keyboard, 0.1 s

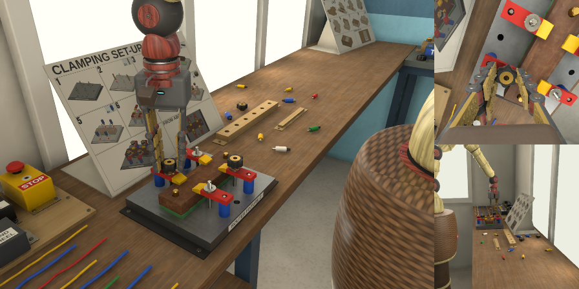R -98 361 591, -1 100 0, 99 1 -13, 31. Base. Camera 460, 0 49 87, 100 1 0

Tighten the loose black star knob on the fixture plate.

> z12
